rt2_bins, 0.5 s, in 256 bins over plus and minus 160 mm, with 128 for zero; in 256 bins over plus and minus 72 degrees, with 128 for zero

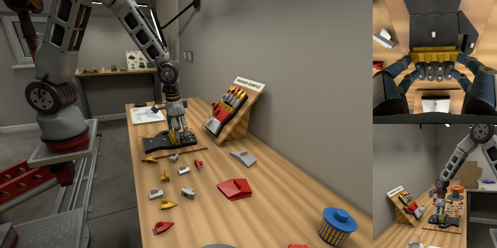R 729 -169 58, 11 0 -99, 3 100 0, 88, tips 18 -53 146, 18 51 145, -18 41 146, -18 -41 146. Base. Camera 519 -801 409, 33 84 -43, 93 -36 0

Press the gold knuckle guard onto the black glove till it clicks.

0 128 128 135 128 128 128 66 128 124 128 128 134 127 128 130 128 128 126 128 128 128 128
